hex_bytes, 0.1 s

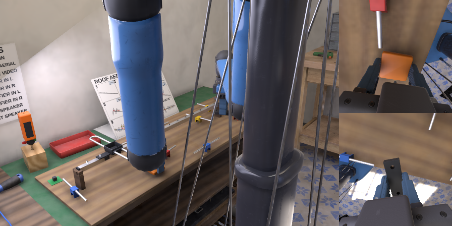R 210 528 1278, 0 100 0, 31 0 95, 27. L -83 627 1011, 0 100 0, 71 0 -70, 56. Base. Camera 666, -2 38 92, 100 4 0

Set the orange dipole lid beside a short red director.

800800800800800800FEB8027FD81B80080080081A800800800
